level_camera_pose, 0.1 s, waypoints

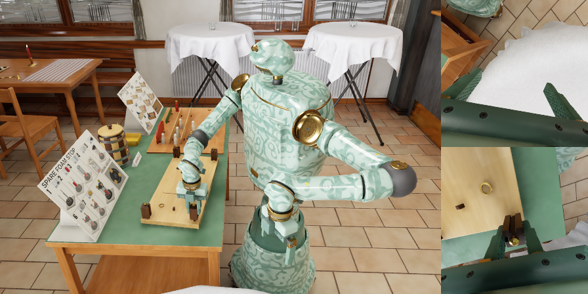R -119 862 986, 0 100 1, 99 1 -15, 30. L 151 743 691, 0 100 0, 45 0 -89, 110. Base. Camera 942, -1 51 86, 100 2 0
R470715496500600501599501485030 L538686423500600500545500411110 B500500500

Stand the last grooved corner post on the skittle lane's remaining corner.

R470718496499600500599501484020
